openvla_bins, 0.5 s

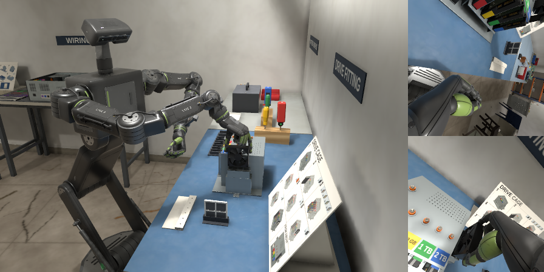R 132 51 1188, 4 94 35, 97 5 -22, 53, tips 15 0 126, 16 92 126, 6 45 63, -10 42 56, -22 42 51. L -155 67 1380, -56 28 -78, -44 -90 0, 0, tips 15 -44 124, 21 -54 126, 4 -51 125, -13 -51 121, -28 -53 109. Base. Camera 676, -3 -93 -37

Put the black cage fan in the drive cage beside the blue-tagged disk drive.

132 138 140 128 126 128 105 128 128 128 128 127 128 128 128 128 128 128 128 128 128 128 128 128 128 128 128 128 0 128 128 128 128 128 128 128 128 128 128 128 128 128 128 128 128 128 128
